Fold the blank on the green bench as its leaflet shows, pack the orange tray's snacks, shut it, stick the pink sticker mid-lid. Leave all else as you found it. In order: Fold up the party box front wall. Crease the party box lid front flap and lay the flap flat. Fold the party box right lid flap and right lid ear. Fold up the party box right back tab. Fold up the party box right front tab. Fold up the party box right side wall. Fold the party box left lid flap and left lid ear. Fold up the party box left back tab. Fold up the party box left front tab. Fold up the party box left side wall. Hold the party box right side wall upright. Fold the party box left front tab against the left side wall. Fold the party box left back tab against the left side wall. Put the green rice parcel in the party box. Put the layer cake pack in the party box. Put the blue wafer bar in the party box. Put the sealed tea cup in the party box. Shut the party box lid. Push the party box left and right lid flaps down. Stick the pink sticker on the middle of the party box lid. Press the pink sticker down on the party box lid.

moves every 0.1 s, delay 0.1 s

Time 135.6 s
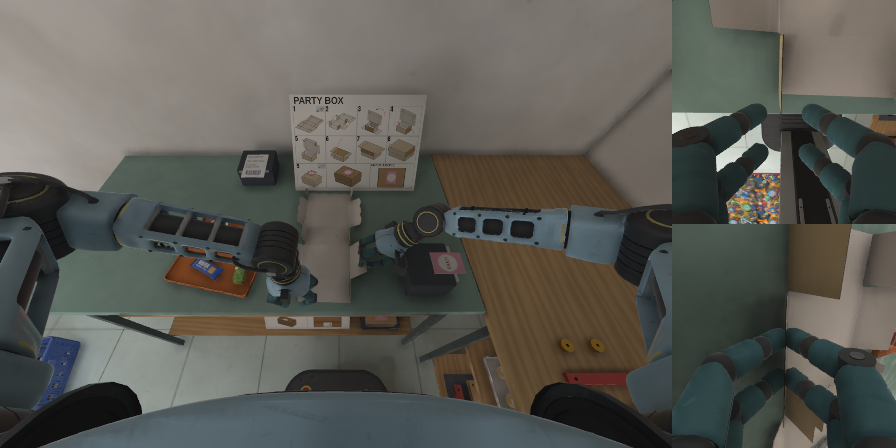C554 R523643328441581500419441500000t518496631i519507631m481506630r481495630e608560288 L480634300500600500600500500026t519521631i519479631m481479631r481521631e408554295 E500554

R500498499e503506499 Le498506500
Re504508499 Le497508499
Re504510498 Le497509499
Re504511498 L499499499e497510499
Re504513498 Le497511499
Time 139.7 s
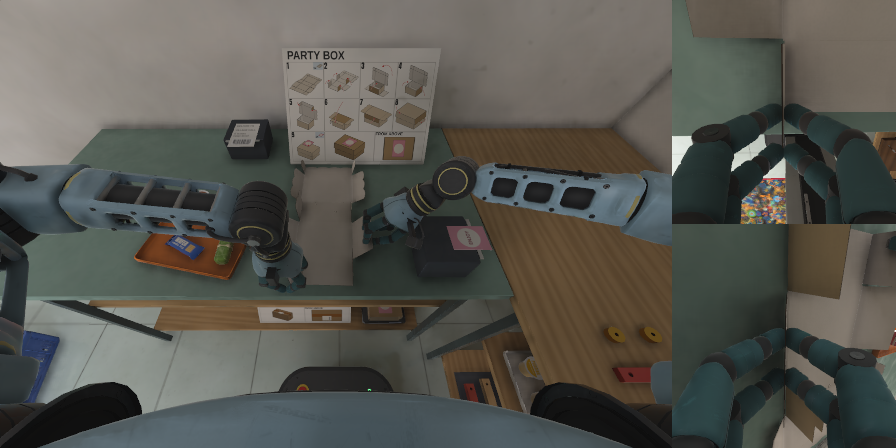C554 R523613329441581500419441500000t518496631i519507631m481506630r481495630e614546284 L479614301500600500600500497000t519507631i519492631m481493631r481507631e404545293 E500554

Lt500496499i500506498m500505498r500495498
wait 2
L500492505494500500500
L500486511487500500500
L500481518482500500500
L501481521481500500500
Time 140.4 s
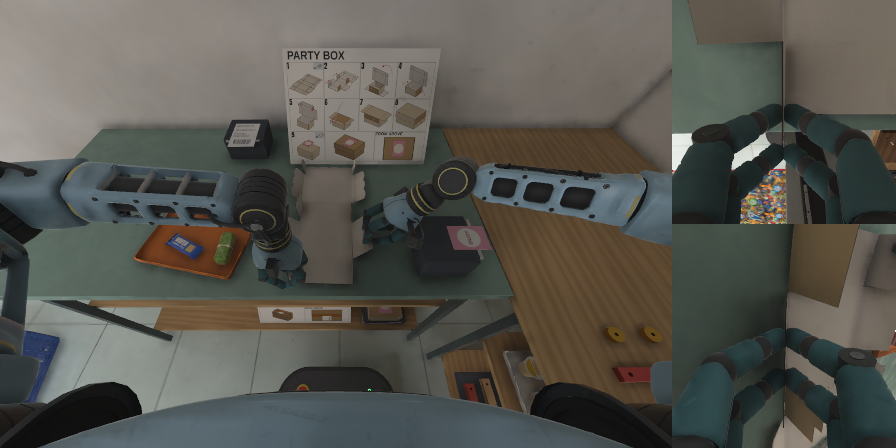C554 R523613329441581500419441500000t518496631i519507631m481506630r481495630e614546284 L478611303499600492600500497000t519506631i519493631m481493631r481506631e404545294 E500554

L501483523480500500500
L501486525480500501500
L501490526480500501500
L501493527481500501500
L501497528480500500500
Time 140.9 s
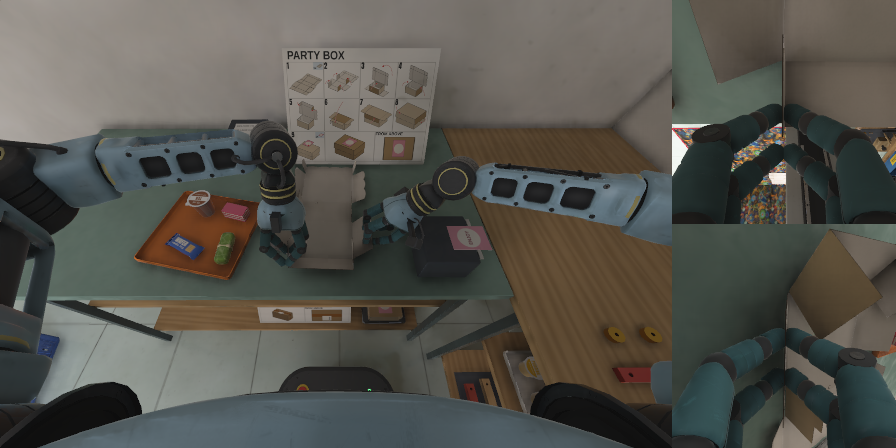C554 R523613329441581501419441500000t518496631i519507631m481506630r481495630e614546284 L479605313498593464600501497000t519506631i519493631m481493631r481506631e410545297 E500554

L501500529480500500500
L501504528480500500500
L501507526481500501500
L501506518486500501500
hold
